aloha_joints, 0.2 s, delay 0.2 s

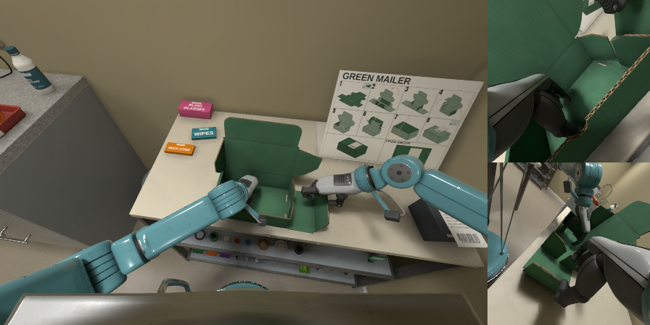R joints 26 59 -47 108 86 -49 -50, 371 -218 75, 3 7 -100, 26 96 8, 27, tips 16 18 106, 16 77 108, 6 44 74. L joints 26 12 -61 97 -1 -69 45, 406 -16 17, 0 -1 -100, -94 35 -1, 39, tips 13 -8 124, 15 -81 125, 6 -44 73. Torso joints 377. Base. Head 0 54. Camera 116 0 623, 58 0 -81, 0 -100 0
[0.451, 0.202, -1.062, 1.689, -0.012, -1.205, 0.781, 0.41, 0.013, -0.008, 0.124, 0.015, -0.081, 0.125, 0.006, -0.044, 0.073, 0.451, 1.030, -0.813, 1.881, 1.509, -0.859, -0.876, 0.29, 0.016, 0.018, 0.106, 0.016, 0.077, 0.108, 0.006, 0.044, 0.074, 0.377, 0.000, 0.000, 0.000, -0.001, 0.950]

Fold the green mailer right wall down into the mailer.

[0.441, 0.200, -1.068, 1.664, -0.029, -1.184, 0.791, 0.32, 0.015, -0.010, 0.125, 0.015, -0.083, 0.125, 0.006, -0.044, 0.074, 0.495, 0.958, -0.864, 1.872, 1.435, -0.860, -0.801, 0.28, 0.016, 0.018, 0.106, 0.015, 0.077, 0.107, 0.006, 0.043, 0.073, 0.377, 0.000, 0.000, 0.000, -0.002, 0.950]
